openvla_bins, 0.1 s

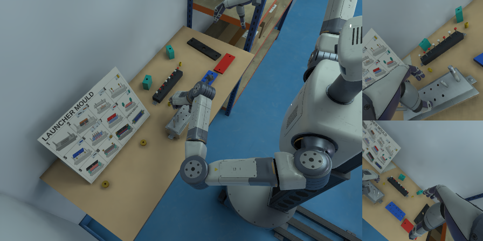R 197 -398 996, 0 51 86, -93 -32 19, 96, tips 15 -12 123, 21 106 124, 4 106 125, -13 107 122, -28 104 102. L 6 -64 1158, 0 52 85, 87 42 -26, 66, tips 15 -6 124, 24 -87 125, 7 -87 125, -9 -40 66, -21 -39 59. Base. Camera 1045, 0 -51 -86

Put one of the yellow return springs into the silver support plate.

128 128 128 128 128 128 255 128 128 128 128 128 128 128 128 128 128 128 128 128 128 128 117 118 133 128 123 120 112 128 128 128 128 129 128 128 129 128 128 128 128 128 128 128 128 128 128
